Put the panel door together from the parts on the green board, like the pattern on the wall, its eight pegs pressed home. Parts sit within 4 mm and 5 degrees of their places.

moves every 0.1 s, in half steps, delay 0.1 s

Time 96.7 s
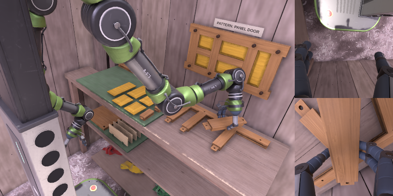C533 R605664447496599514473486595050t500466645i512533646m488533646e526613417 L402744473488598487432483429126t500575645i512426647m488426647e380628451

R562500355489432495500
R561508360498438500500
R559520374500448498500
R553538402500464498500
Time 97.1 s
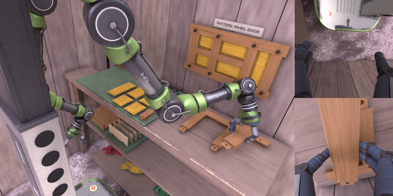C533 R616664422497600502438497578050t500466645i512533646m488533646e525616409 L402744473488598488432483429126t500575645i512426647m488426647e380628451

R544556428499478498500
R533564457
R520566476
R511558488
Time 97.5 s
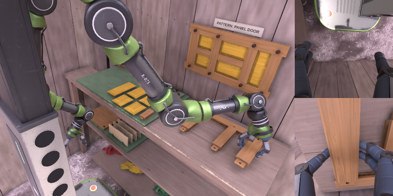C533 R624673410497600501428497569050t500466645i512533646m488533646e528615403 L402744473488598487432483429126t500575645i512426647m488426647e380628451

R503546497
R498530500500500498500
R498516500
hold
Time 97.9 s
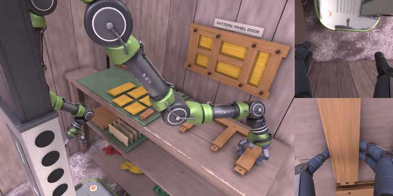C533 R625681409498600501428497569050t500466645i512533646m488533646e529614403 L402744473488598488432483429126t500575645i512426647m488426647e380628451

hold
hold
R497500503
R500500508
R503500515
